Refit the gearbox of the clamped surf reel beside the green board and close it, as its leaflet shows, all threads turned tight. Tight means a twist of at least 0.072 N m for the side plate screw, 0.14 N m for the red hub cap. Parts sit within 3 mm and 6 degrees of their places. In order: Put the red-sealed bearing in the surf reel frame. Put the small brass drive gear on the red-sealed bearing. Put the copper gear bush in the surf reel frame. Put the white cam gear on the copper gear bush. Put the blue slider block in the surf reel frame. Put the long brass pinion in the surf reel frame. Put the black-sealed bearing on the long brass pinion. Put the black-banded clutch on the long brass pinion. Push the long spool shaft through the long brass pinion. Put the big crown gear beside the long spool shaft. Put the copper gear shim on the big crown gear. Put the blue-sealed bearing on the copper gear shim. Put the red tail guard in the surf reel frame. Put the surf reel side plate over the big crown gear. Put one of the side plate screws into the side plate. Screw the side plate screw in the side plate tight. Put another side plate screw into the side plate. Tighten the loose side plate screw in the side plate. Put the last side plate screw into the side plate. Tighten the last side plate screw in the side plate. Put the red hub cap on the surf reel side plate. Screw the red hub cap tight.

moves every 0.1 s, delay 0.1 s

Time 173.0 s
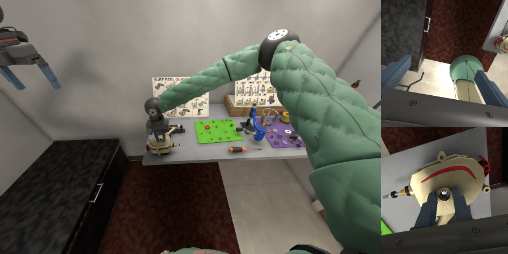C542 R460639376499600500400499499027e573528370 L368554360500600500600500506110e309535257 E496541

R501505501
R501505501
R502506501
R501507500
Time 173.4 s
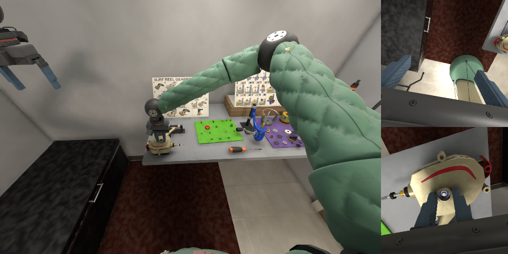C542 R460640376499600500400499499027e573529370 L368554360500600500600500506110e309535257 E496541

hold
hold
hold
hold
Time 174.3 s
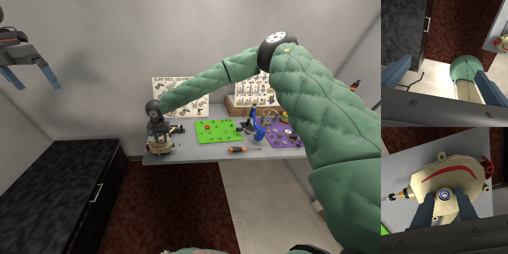C542 R461642376499600500400499499036e573530370 L368554360500600500600500506110e309535257 E496541

R500491501
R506487504500496500500
R516490510500491500500e514491497
R528495518499488500500e524494496
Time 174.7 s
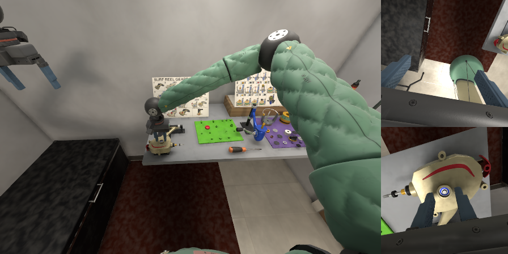C542 R461638376499600500400499497035e574528370 L368554360500600500600500506110e310535257 E496541

R539499526499487500500
R547502532500486500484
R548503533500484500500
R550503534500483500500
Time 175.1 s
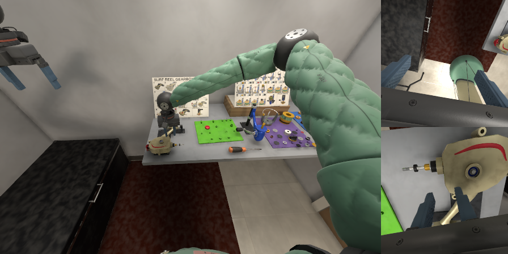C542 R475637385499600499402499479035e588528368 L368554360500600500600500506110e309535257 E496541

R549504533500483500500e539502490
R550504533500483500500
R549503533500483500500
R549503533500483500500
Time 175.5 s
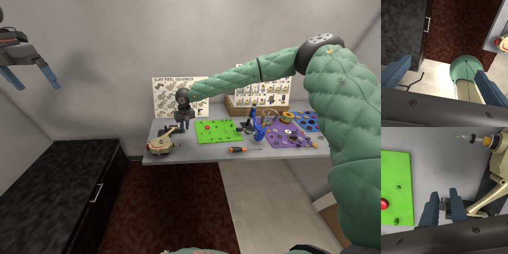C542 R496637398499600499410499456019e604531364 L368554360500600500600500506110e309535257 E496541

R549504533501483500500e532504488
R549504534501483500500e529503488
R548503533500483500500
R549503533500483499500
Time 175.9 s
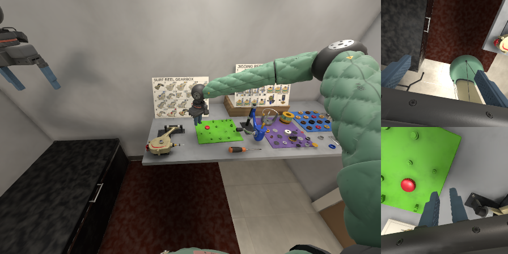C542 R516638411499600500424499435019e618534359 L368554360500600500600500506110e309535257 E496541

R550504534500482499500
R550504534500482500500e524506488
R548504532500483500500e521505489
R548504532501483500500e518504490
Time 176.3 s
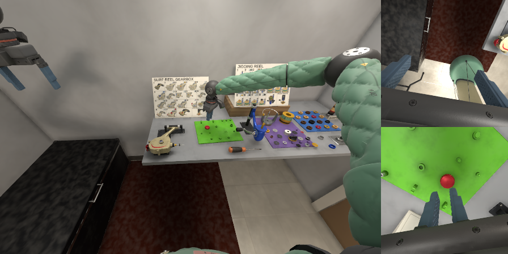C542 R536639425500600499442499418019e628538354 L368554360500600500600500506110e309535257 E496541

R550505534501483500500
R545510531500483500500
R539518526500483500500
R526525517500485500500
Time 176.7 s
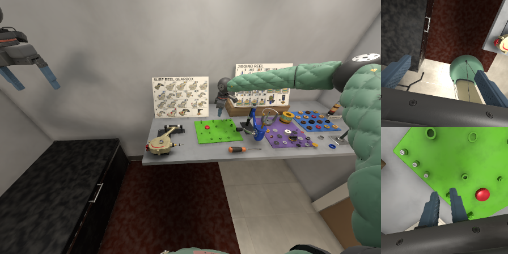C542 R556640438500600500464500407019e634541351 L368554360500600500600500506110e309535257 E496541

R514527510501490500500
R504521504500494500500
R501512501
hold
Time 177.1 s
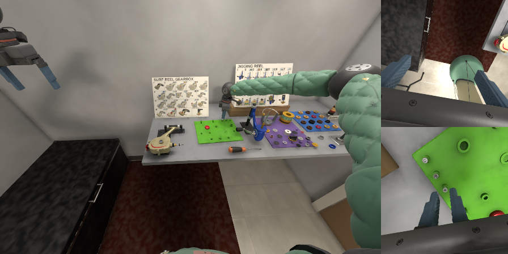C542 R563649442500600500479500402019e634548352 L368554360500600500600500506110e309535257 E496541

hold
hold
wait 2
R500503501
hold
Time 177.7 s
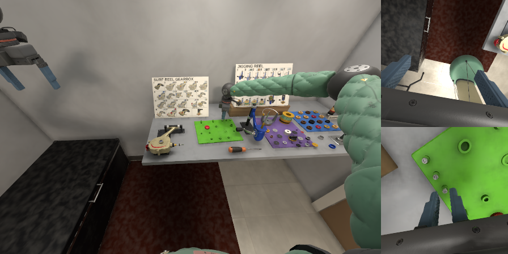C542 R563650442500600500480500402019e634548352 L368554360500600500600500506110e309535257 E496541

hold
hold
R501510500
R501516500500500500481
R501514500
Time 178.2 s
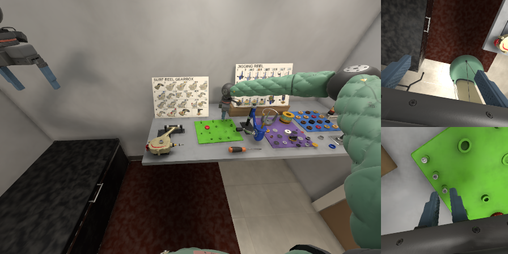C542 R562651442500600500480500402019e634549352 L368554360500600500600500506110e309535257 E496541

hold
hold
hold
hold
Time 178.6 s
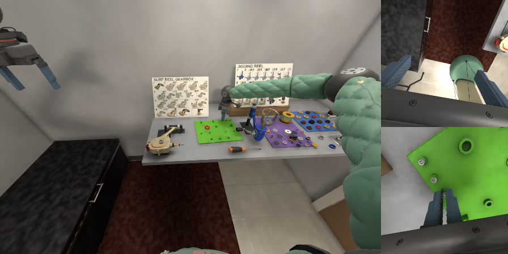C542 R562654442500600500480500402008e634550352 L368554360500600500600500506110e309535257 E496541

R501503501
hold
hold
R501497501e501492499
R501491501
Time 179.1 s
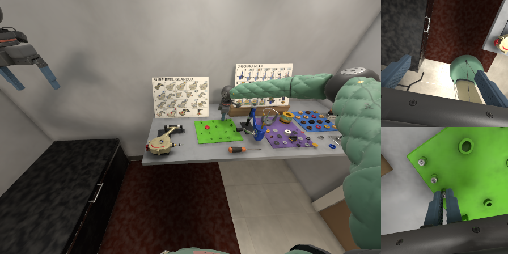C542 R562654441500600500480500402008e634550352 L368554360500600500600500506110e309535257 E496541

R500485501
R499484500500498500500
R492485496500487500500
R482489491500474500500
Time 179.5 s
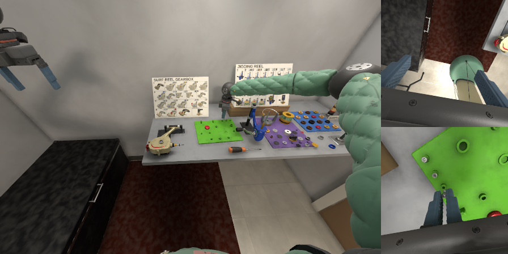C542 R562647441500600500482500402008e634547351 L368554360500600500600500506110e309535257 E496541

R469493483500467500500
R459494477500465500500e492491504
R452495472500462500500e488490506
R450496471499459500500e485493508
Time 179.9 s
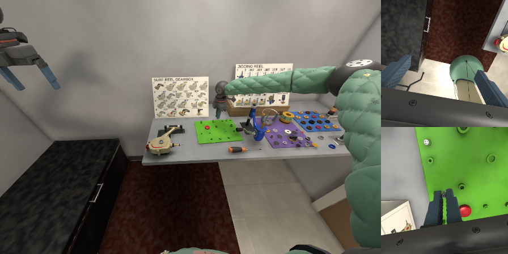C542 R548644433500600501529501404008e632545352 L368555360500600500600500506110e309535257 E496541

R450496471499457500500e485496508
R450495472499456500500e483496509
R451496472500455500500e480495510
R450496472500455501500e477495511
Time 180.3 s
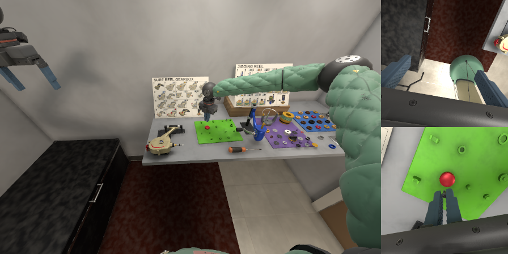C542 R527641421501600500580500440008e625543356 L368555360500600500600500506110e309535257 E496541

R451496472499457501500e476497511
R450496471499456500500e472496512
R450496471500455500500
R451495472500456500500
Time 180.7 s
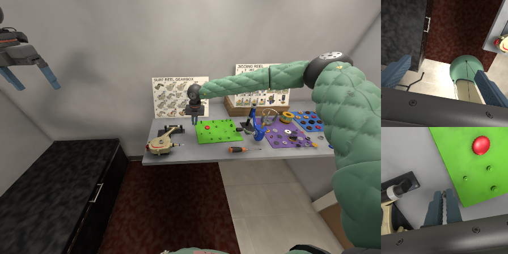C542 R506638409500600500600500498008e615542361 L368554360500600500600500506110e309535257 E496541

R451496472499456500500
R451496473499457500500e466497511
R451496472500458501500e464495510
R451496472500459501500
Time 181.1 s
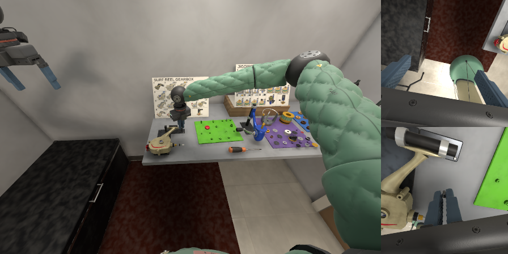C542 R485636397500600500581500558008e602542366 L368554360500600500600500506110e309535257 E496541

R459499477500465500500
R467503481499468500500
R482509490500477500500
R493513497500486501500
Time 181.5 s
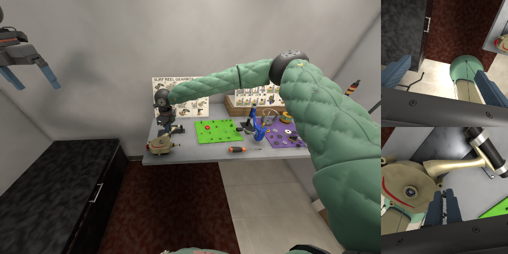C542 R469635388500600500544500590008e588542370 L368554360500600500600500506110e310535257 E496541

R499510500
hold
R501502501500500500500
hold
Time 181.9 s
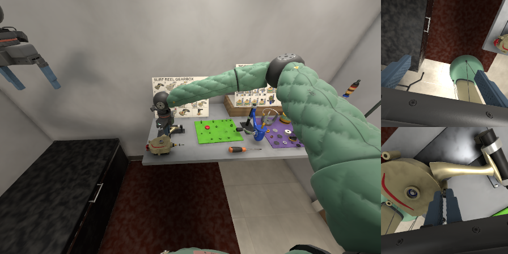C542 R468638387500600500537500593008e586544371 L368554360500600500600500506110e309535257 E496541

hold
R501504502
R501507502
R501510501
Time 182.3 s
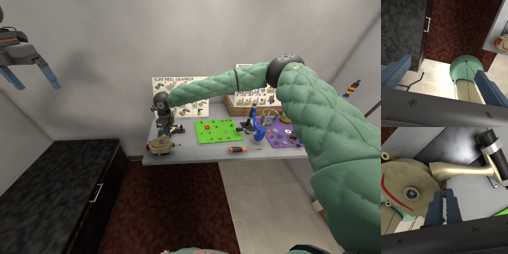C542 R468639388500600500537500593008e586544371 L368554360500600500600500506110e309535257 E496541

R501511501
R501508501
hold
R501503501
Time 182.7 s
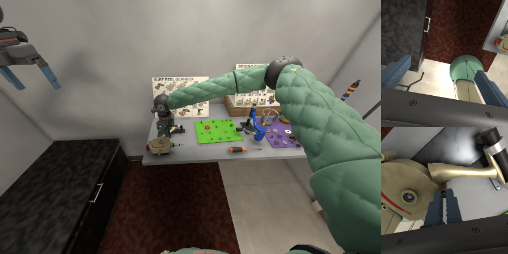C542 R468641388500600500537500593008e586546371 L368554360500600500600500506110e309535257 E496541

hold
R501503501500504500500e497494500
R501503501500522500500
R501503501500542500500
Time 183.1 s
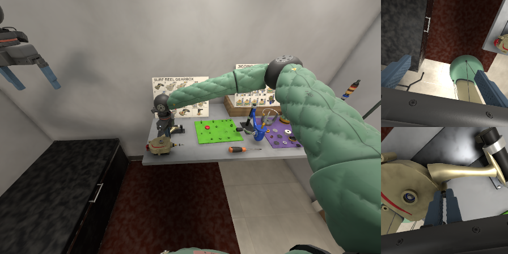C542 R468641388500600500541500591008e586546371 L368554360500600500600500506110e309535257 E496541

R501503501499554500500
R501503501499557500500e497495500
R501503501500557500500
R501503501500557500500
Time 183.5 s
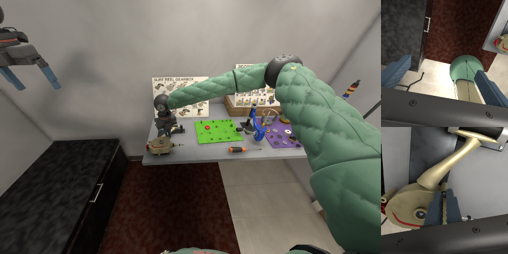C542 R468641388500600500592500538008e585545371 L368554360500600500600500506110e309535257 E496541

R501503501500556500500e496494500
R501502501500557500500
R501502501500557500500
R501502501500557500500e496494500
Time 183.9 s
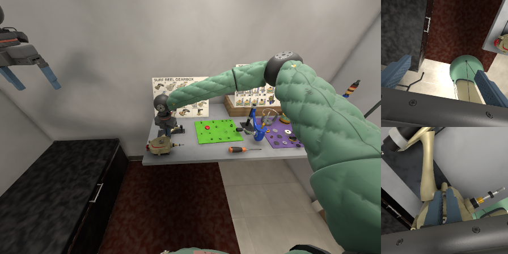C542 R468642388500600500592500460008e584543371 L368555360500600500600500506110e309535257 E496541

R501502501500557500500
R501502501500557500500e498490499
R501502501500556500500
R500502501500557500500
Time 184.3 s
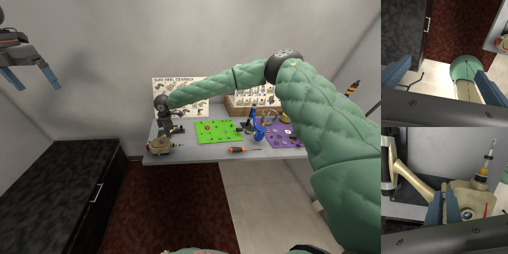C542 R468641388500600500534500406008e584541371 L368554360500600500600500506110e309535257 E496541

R500502501500556500500
R500502501500557500500e497490499
R500501501500557500500
R500501501501557500500
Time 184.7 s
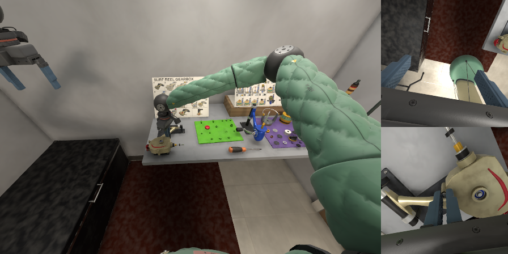C542 R468641388500600500456500410008e583538371 L368554360500600500600500506110e309535257 E496541

R500501501501557500500e496489499
R500501501500558500500
R500501501500560500500
R500501501500558500500e494489499
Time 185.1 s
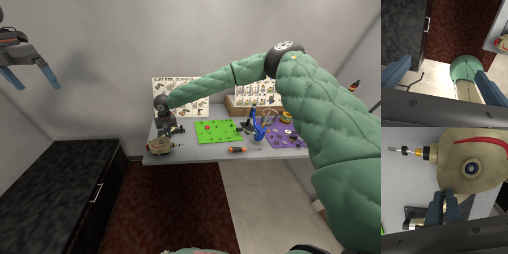C542 R468641388500600500404500471008e581535370 L368554360500600500600500506110e309535257 E496541

R500501501500559501500
R500501501500559500500
R500500501500560500500e493486498
R500500501500558500500
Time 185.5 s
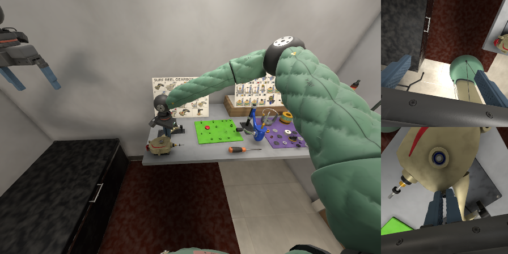C542 R468642388500600500415500553008e579532370 L368555360500600500600500506110e309535257 E496541

R500500501500558500500
R500500501500554500510e494485497
R501500501500519501506
R501500501500474501500
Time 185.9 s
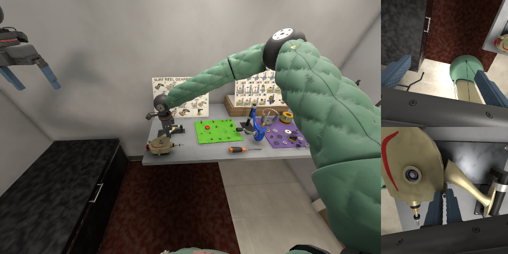C542 R468641388500600500475500597008e577527369 L368554360500600500600500506110e309535257 E496541

R501500501500449500500
R501502502500444500500e503509502
R500502501500443500500
R501502501500444500500
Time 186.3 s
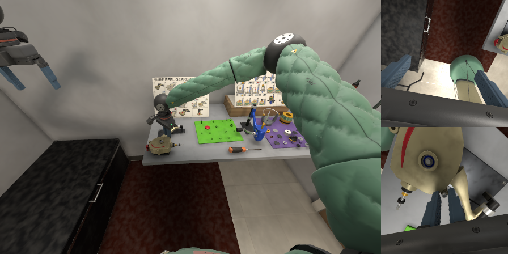C542 R468641388500600500419500559014e579531370 L368554360500600500600500506110e309535257 E496541

R501502500500443500500e503508501
R501502501500443501500
R501502501500443500500e504504500
R502502502500442500500
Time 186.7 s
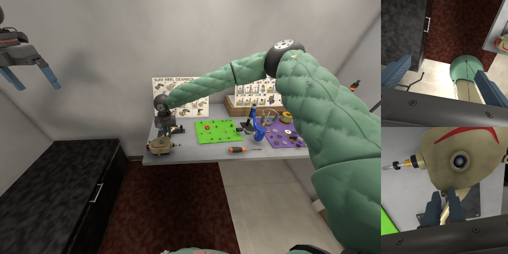C542 R468641388500600500402500482014e581535370 L368555360500600500600500506110e309535257 E496541

R500501501500444500500
R501501501500443500500e501505501
R501502501500443500500
R501502501500444500500
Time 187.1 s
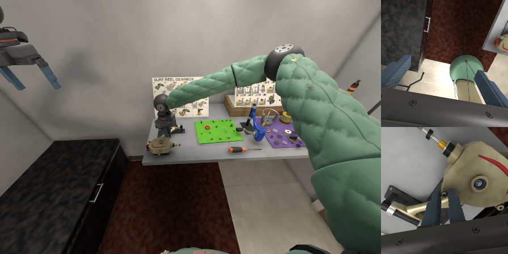C542 R468641388500600500446500416014e582538370 L368555360500600500600500506110e309535257 E496541

R501502501499444500500e501504500
R500501501499443500500
R500502501500444500500
R501502501500443501500e503502500
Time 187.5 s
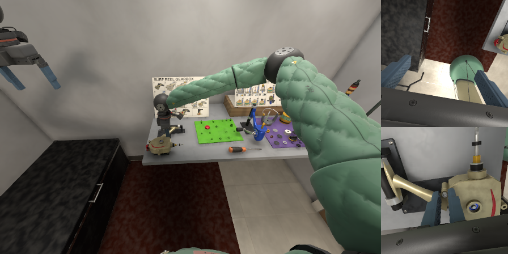C542 R468641388500600500522500403014e583540371 L368554360500600500600500506110e309535257 E496541

R501502501500442500500
R501501501500444500500
R501502501500444500500
R501501501500442500500e501502500
